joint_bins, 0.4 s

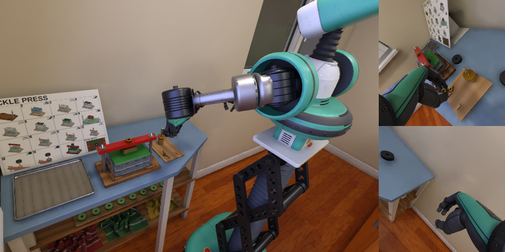R joints 81 65 -112 115 -145 43 -113, 446 -218 154, -1 0 -100, 98 18 0, 18, tips 15 30 125, 24 63 125, 6 63 126, -10 40 66, -21 39 60. L joints 62 47 -93 106 39 -101 137, 415 243 125, 0 1 -100, -30 -95 -1, 8, tips 16 -33 124, 24 -55 125, 6 -57 126, -10 -42 56, -22 -42 51. Torso joints 426. Base. Camera -253 808 718, 60 -61 -52, -63 -76 15

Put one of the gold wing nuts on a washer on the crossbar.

129 129 128 128 129 128 127 47 128 128 128 128 128 128 128 128 128 128 128 128 128 128 128 147 177 132 160 133 139 94 0 128 127 128 128 128 128 127 129 127 128 128 128 128 128 128 127 128 128 128
